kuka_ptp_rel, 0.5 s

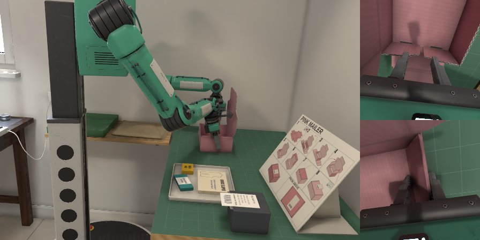R joints 33 -6 -62 66 10 -82 70, 561 102 34, 29 -6 -96, -18 -98 1, 34. L joints 28 32 -33 83 40 -92 -78, 595 317 84, 0 0 -100, -98 19 0, 44. Torso joints 795. Base. Camera 133 -1263 577, 16 94 -29, 99 -15 5

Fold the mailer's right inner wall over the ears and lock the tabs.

R: PTP_REL {A1 -0.94, A2 1.38, A3 -0.12, A4 1.31, A5 -0.68, A6 0.68, A7 0.21}
R: GRIP(25.8)
L: PTP_REL {A1 0.02, A2 0.05, A3 0.02, A4 0.11, A5 0.04, A6 -0.09, A7 0.03}
